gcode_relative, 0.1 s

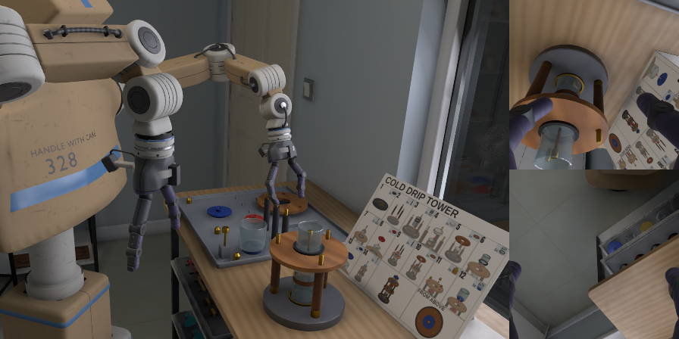R 365 -183 320, 0 0 -100, 0 100 0, 126, tips 0 -74 146, 0 74 147. L 486 320 222, 26 -19 -95, 54 84 -2, 76, tips 0 47 146, 0 -46 147. Base. Camera 694 -810 687, -25 91 -33, 96 27 5

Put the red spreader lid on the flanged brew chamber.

T2 G91 G1 X-11.4 Y19.9 Z-6.0 A-0.2 B-0.8 C-1.0 S76.3
